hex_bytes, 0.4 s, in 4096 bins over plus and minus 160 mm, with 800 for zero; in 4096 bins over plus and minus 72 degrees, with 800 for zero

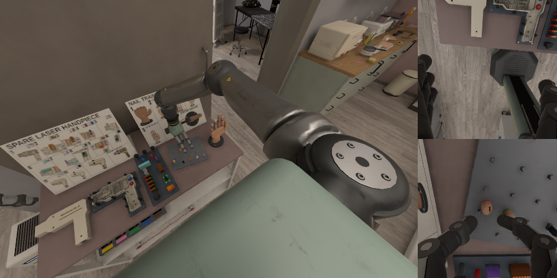R -177 674 497, 3 100 -3, 65 -4 -76, 24, tips 0 -22 145, 23 102 129, 0 20 146, -23 103 129. L -490 353 37, 0 100 0, 82 0 57, 126, tips 0 76 145, 23 -74 147, 0 -74 147, -23 -74 147. Base. Head -35 53. Camera 744, 0 80 60, 100 0 0

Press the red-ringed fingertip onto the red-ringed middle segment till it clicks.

8097F1967800800800CF6800800800800800800800800800800800800800800800800800800000800800800800800800800800800800800800800800800800800
